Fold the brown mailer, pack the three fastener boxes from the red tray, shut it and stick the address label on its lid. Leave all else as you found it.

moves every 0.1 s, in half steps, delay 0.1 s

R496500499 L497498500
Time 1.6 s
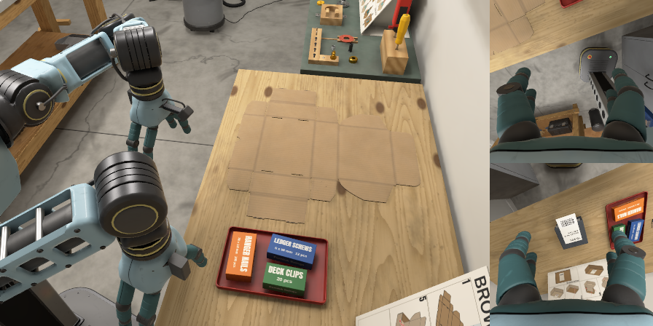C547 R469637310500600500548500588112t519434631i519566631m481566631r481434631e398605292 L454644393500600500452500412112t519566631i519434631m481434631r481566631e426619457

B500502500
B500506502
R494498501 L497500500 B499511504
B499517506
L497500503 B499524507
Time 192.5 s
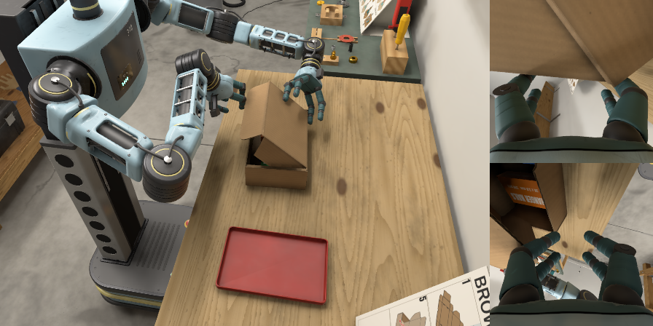C547 R488680473540582541409538514033t518477631i519526631m481526631r481474631e458647375 L538680467479522405566575503100t519558631i519442631m481442631r481558631e477660545

R538534492495500465500t501495501 L494502498501500496500
R540532492495500465500 L491504498503504487500t500499500
R539528490494500467500 L486508499506510477500
R529518493496500476500t500494500 L480512496510514469500
R517508495t500494500 L478512498511514465500i500501500m500501500r500499500
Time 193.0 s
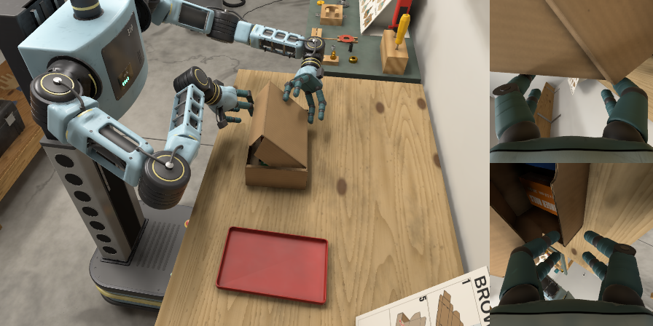C547 R496688472559571538421559512034t519476631i519526631m481526631r481474631e455651374 L537680467478524405569573503099t518557631i519442631m481442631r481558631e477659545

R505502497499500494500 L478510498510512462500
R501500498 L481510498510512462500t500499500r500498500
L481512498510512462500i500502500m500501500r500499500
Rt500495501 L483512499510510462500r500499500
L483514499510510462500t500495501i500507501m500507501r500493501
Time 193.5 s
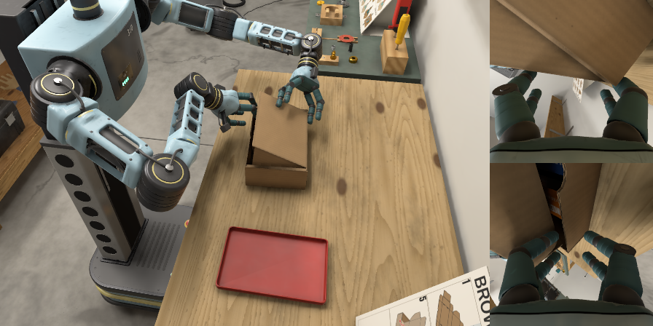C547 R498689471563568538424564512035t519475630i519526631m481526631r481474631e455652374 L534683467477536409584555501098t518556631i519443631m481443631r481556631e477658548

R498494499 L483516499510508462500t500491501i500513502m500512502r500487502
R484480500 L483522499510508462500t500499500i500501500m500501500r500501500
R472464500497500503500t500490502 L484526500510506459500i500502500m500498499r500501499
R467444486494504511500t500488502 L484526500510506459500i500501500m500495499r500506499
R470432470489508520500t500487502e517454495 L487520500509504461500
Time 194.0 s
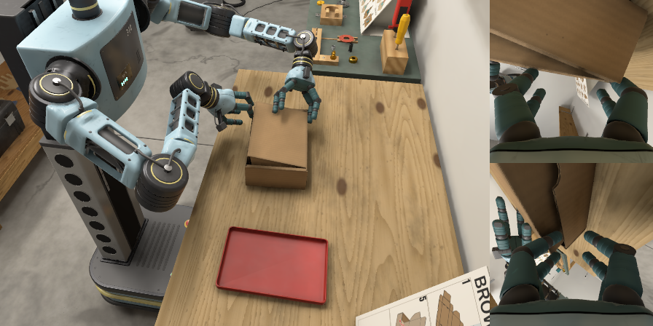C547 R495687471563568538424564512030t519480630i519526631m481526631r481474631e455652374 L532685466483547413594533500094t518555631i519445631m481448632r481551632e475658552

R473424454487510528500t500497500e515444491 L490512500506504471500
R476424450485512531500t500504499e514442489
R483442460488508524500t500506499e509458492
Re507474498
Li500500501
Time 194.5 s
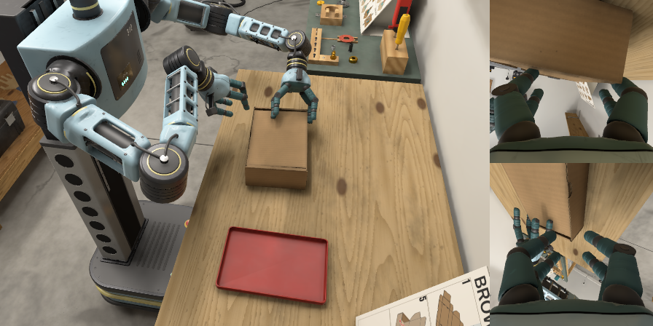C547 R490674463554580528416552513037t519472631i519526631m481526631r481474631e457643373 L531687466490552415598517499093t518555631i519446631m481446632r481554631e473658556

hold
hold
L497506500501500496500
hold
hold
R512500448497504497500t500505500i500495500m500494500r500505500 L506494499498502509500
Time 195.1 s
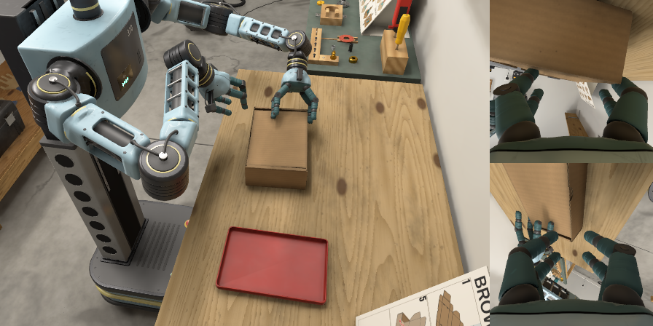C547 R490672462552581527414550513036t519474631i519526631m481526631r481474631e458642373 L531687466490552415598518499093t518555631i519446631m481446632r481554631e473658556

R525502394495506493500 L514478501495502519500
R537504350492508491500t500505500i500495500m500494500r500505500 L518458507495502522500
R540504334490508490500t500505500i500495500m500495500r500505500 L513442516496502517500
R541504330490508490500t500502500i500498500m500499500r500502500 L504432527500502510500
R540504331490508490500t500504499i500494498m500493498r500507498e374470410 L498428537506502502500t500494500i500504500m500504500r500495500
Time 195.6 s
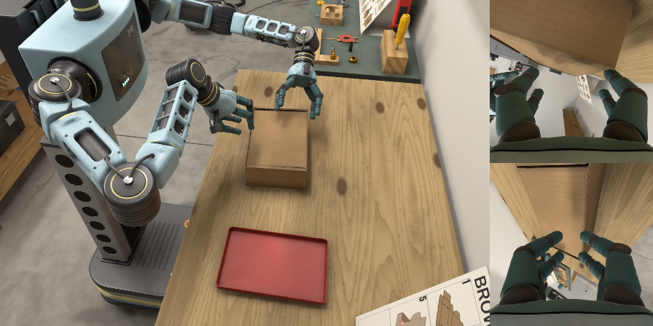C547 R496673439556580521417555514022t519481631i519519631m481519631r481481631e446641357 L533681468483549414596529497092t518554631i519446632m481446632r481554631e475657553

R538502333489508488500t500502500i500498500m500498500r500502500 L489434532521508494500t500488500i500510500m500510500r500489500
R534504332489510488500t500504499i500493498m500492498r500507498 L481446523534516487500t500488500i500510500m500510500r500489500
R521504329489510488500t500499501i500501501m500501501r500499501 L474460510547520484500t500488500i500510500m500510500r500489500
R505504326489510488500t500499501i500501501 L472470503551522482500t500488500i500510500m500510500r500489500
R481504327489510488500 L470476499554522482500t500488500i500510500m500511500r500489500
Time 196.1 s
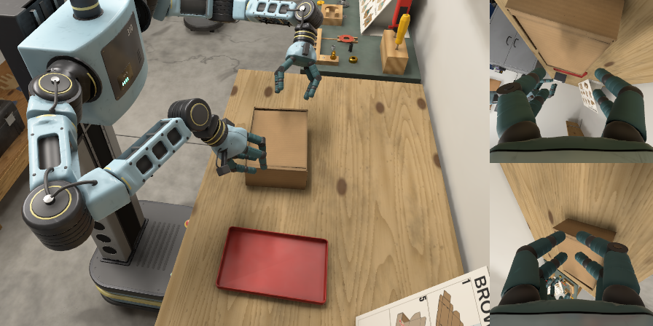C547 R504674405563576513423562515016t519484631i519515630m481514631r481485630e420635342 L531670473480565427597524495066t518539631i519457632m481457632r481542631e478648556

R459504332489510488500m500502500 L468480498555524480500t500488500i500511500m500511500r500489500
R437504340489510488500 L468484495555524480500t500488500i500511500m500511500r500488500
R422504346489508488500 L470484496552522481500t500488500i500512500m500512500r500488500
R410504351488508490500e350440535 L480488496537516486500t500487499i500513499m500513499r500487499
R404502355488510490500e360442548 Lt500489499i500514499m500514499r500487499
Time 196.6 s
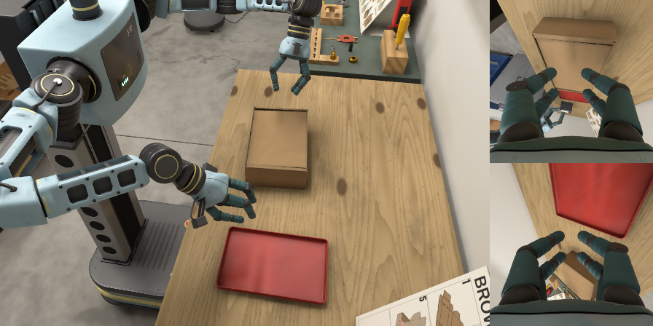C547 R494675371570571504429569514018t519483631i519517631m481517631r481483631e389625339 L525667473481589459598515487031t518520631i519473632m481473632r481525632e483638550

R402502358490510490500e378446558 Lt500495500i500514500m500514500r500488500
R400504359490510490500e395444562 L497500503503500500500t500497501i500506500m500506500r500495500
R402504358490508490500e418448559 L497500503i500506500m500505500r500495500
R401502355489508491500e430470554 Lt500497499i500505498m500504498r500496498
R401500352488510490500e431512550 Lt500500499i500503500m500503500r500498500
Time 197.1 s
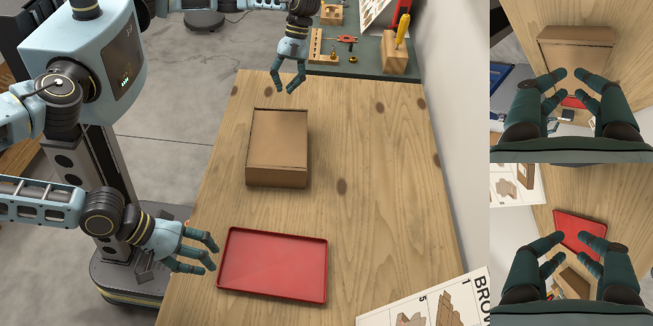C547 R475676342575566495435575514018t519483631i519517631m481517631r481483631e364613350 L524667473482592465598514485008t518511632i519487631m481487631r481513631e485636548

R398500353488510490500e432556545 Li500501500
R399502355489508488500e437584542
R404504368490506490500e456590531
R431504407494504492500
hold
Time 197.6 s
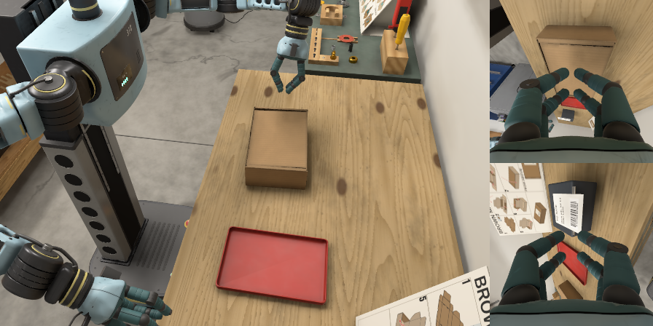C547 R456676311579560486442580512018t519483631i519517631m481517631r481483631e351623360 L524666473482592465598514485006t518511631i519489631m481489631r481511631e485636548

R486502486
hold
R499498502
hold
hold
hold
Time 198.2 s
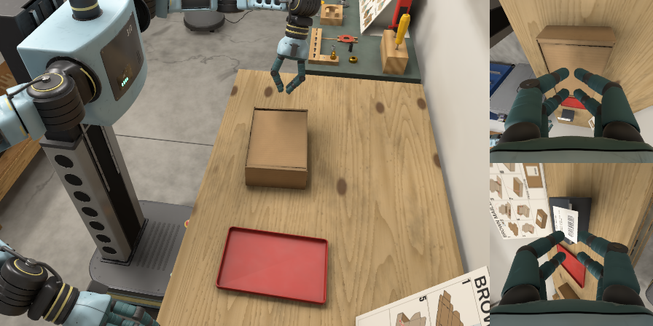C547 R453677307579559485442581512018t519483631i519517631m481517631r481483631e349627361 L524667473482592465598514485006t518511631i519489631m481489631r481511631e485636548

R500496503
hold
hold
hold
R514524499
R529550496
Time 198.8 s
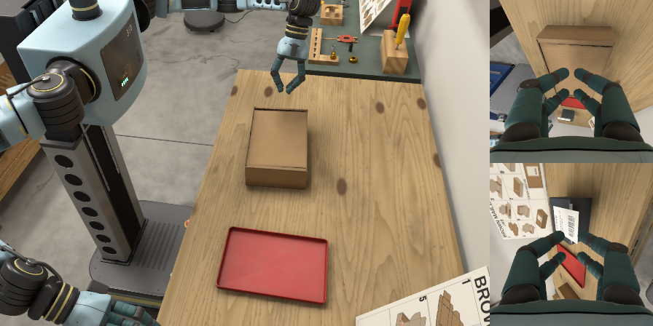C547 R453677307579559485442581512018t519483631i519517631m481517631r481483631e350627361 L524667473482592465598514485006t518511631i519489631m481489631r481511631e485636548

R542566493
R546562491
R545544493
R541526494
R539510496
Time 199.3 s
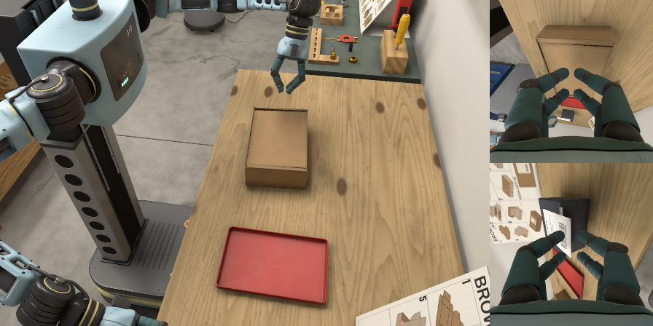C547 R462688306580559485442581512018t519483631i519517631m481517631r481483631e357630354 L524667473482592465598514485006t518511631i519489631m481489631r481511631e485636548

R536504493t500506500i500495500m500495500r500505500
R527500496
Rt500506500i500495500m500495500r500506500
R504498501t500506500i500495500m500495500r500506500
Rt500506500i500495500m500495500r500506500
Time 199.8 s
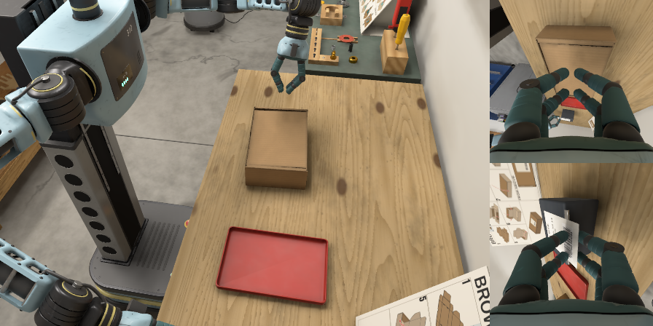C547 R468689304579559485442581512006t519489631i519512631m481512631r481489631e362629350 L524667473482592465598514485006t518511631i519489631m481489631r481511631e485636548

Rt500506500i500495500m500495500r500506500
Rt500502500i500499500m500499500r500501500
Rt500506496i500492496m500492496r500508496
Rt500511494i500485492m500485492r500515492
Rt500514492i500481489m500481489r500519489
